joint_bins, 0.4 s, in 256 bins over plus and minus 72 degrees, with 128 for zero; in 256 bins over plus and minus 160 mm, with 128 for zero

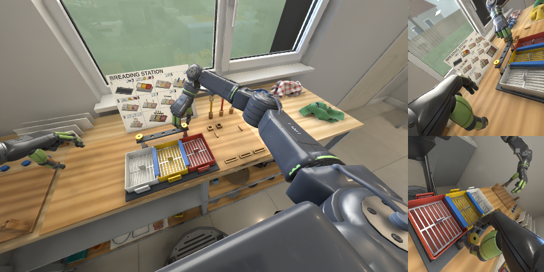R joints 80 19 -73 47 111 -92 -87, 557 -100 931, 0 1 -100, -42 91 1, 22, tips 14 28 124, 23 64 125, 6 65 125, -10 43 56, -22 42 51. L joints 115 77 -121 106 110 -36 -20, 493 307 984, 15 -15 -98, -77 60 -21, 64, tips 15 -7 125, 23 -87 125, 6 -85 126, -10 -40 66, -21 -39 60. Torso joints 403. Base. Camera 96 -25 1369, 62 -23 -75, -35 -94 0

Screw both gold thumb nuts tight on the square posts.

128 128 128 128 128 128 128 19 128 128 128 128 128 128 128 128 128 128 128 128 128 128 128 132 116 123 144 59 123 228 107 128 122 128 128 135 128 128 134 128 128 128 128 128 128 128 128 128 128 128
